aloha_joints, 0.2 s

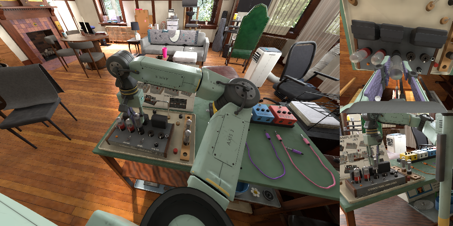R joints 17 106 -71 114 -68 99 -90, 525 282 158, 0 0 -100, 20 -98 0, 29. Torso joints 602. Base. Camera 234 26 536, 69 23 -69, 32 -95 0
[0.304, 1.849, -1.245, 1.996, -1.180, 1.737, -1.571, 0.24, 0.602, 0.000, 0.000, 0.000]

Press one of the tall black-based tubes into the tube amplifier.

[0.300, 1.841, -1.250, 2.000, -1.189, 1.735, -1.593, 0.13, 0.602, 0.000, 0.000, 0.000]
